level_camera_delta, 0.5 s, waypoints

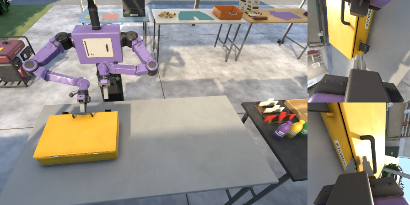R -455 878 778, 8 64 -76, 6 -77 -64, 25. L -314 826 887, 7 74 -67, -8 67 74, 0. Base. Camera 999, 2 70 71, 100 -3 0

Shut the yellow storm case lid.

R500503505500500500499 L500500500500500500501 B500500500
